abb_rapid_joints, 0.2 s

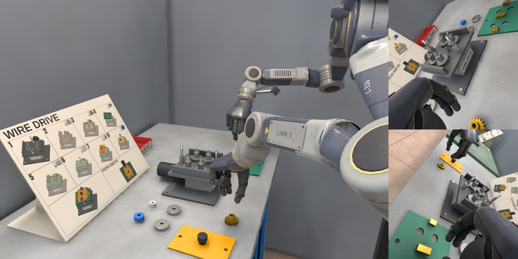R joints 80 53 -96 96 88 -72 -68, 390 -221 103, 1 3 -100, 18 98 3, 22, tips 15 29 124, 23 66 125, 6 65 125, -10 40 66, -22 39 59. L joints 86 62 -131 122 30 -42 23, 332 154 88, 0 0 -100, -79 62 0, 27, tips 15 -26 124, 23 -68 125, 7 -68 125, -10 -40 67, -22 -39 60. Torso joints 680. Base. Camera 190 797 486, 34 -88 -33, -93 -35 0
T_ROB_R: MoveAbsJ [80.1,52.5,-95.8,95.9,87.5,-71.8,-67.9], vmax, fine, tool0;
T_ROB_R: g_MoveTo 21.6;
T_ROB_R: Set_thumb [15.2,28.8,124.1];
T_ROB_R: Set_index [23.4,65.7,125.2];
T_ROB_R: Set_middle [6.4,65.2,125.5];
T_ROB_R: Set_ring [-9.8,39.8,65.6];
T_ROB_R: Set_little [-21.6,39.1,59.5];
T_ROB_L: MoveAbsJ [85.5,61.8,-130.7,122.5,29.6,-41.5,22.6], vmax, fine, tool0;
T_ROB_L: g_MoveTo 27.2;
T_ROB_L: Set_thumb [15.0,-25.6,124.0];
T_ROB_L: Set_index [23.4,-67.6,125.1];
T_ROB_L: Set_middle [6.6,-68.0,125.0];
T_ROB_L: Set_ring [-10.1,-40.2,66.5];
T_ROB_L: Set_little [-21.5,-39.0,60.0];
Set_torso [680.5];
Set_base [0.0,0.0,0.0];

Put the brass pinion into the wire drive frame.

T_ROB_R: MoveAbsJ [78.7,51.0,-98.3,93.7,87.8,-73.3,-75.5], vmax, fine, tool0;
T_ROB_R: g_MoveTo 21.4;
T_ROB_R: Set_thumb [15.3,28.7,124.1];
T_ROB_R: Set_middle [6.4,64.9,125.5];
T_ROB_R: Set_ring [-9.9,39.9,65.2];
T_ROB_R: Set_little [-21.1,39.2,58.8];
T_ROB_L: MoveAbsJ [86.0,61.0,-131.5,122.6,28.4,-41.8,22.9], vmax, fine, tool0;
T_ROB_L: g_MoveTo 27.5;
T_ROB_L: Set_thumb [15.1,-25.4,124.0];
T_ROB_L: Set_index [23.4,-67.9,125.2];
T_ROB_L: Set_middle [6.6,-68.4,125.0];
T_ROB_L: Set_ring [-10.1,-40.2,66.6];
T_ROB_L: Set_little [-21.3,-39.0,60.1];
